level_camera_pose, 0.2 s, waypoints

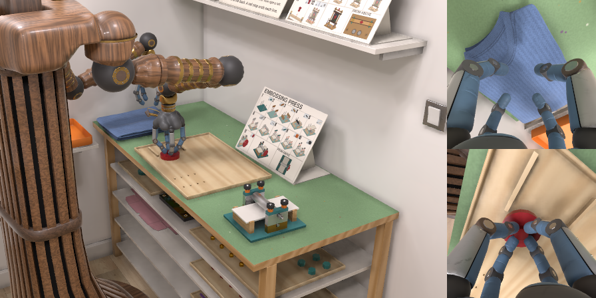R -220 991 2248, 0 100 0, 96 0 26, 21, tips 0 -20 178, 19 0 178, 0 20 178, -21 0 178. L -340 894 2620, 0 100 0, 63 0 -78, 70, tips 0 45 179, 45 0 179, 0 -45 179, -45 0 179. Base. Camera 1030, 0 40 92, 100 -1 0
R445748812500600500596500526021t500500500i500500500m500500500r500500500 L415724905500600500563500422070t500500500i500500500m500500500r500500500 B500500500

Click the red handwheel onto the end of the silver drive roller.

R445747812500600500596500526006t500512494i484500491m500483490r518500490
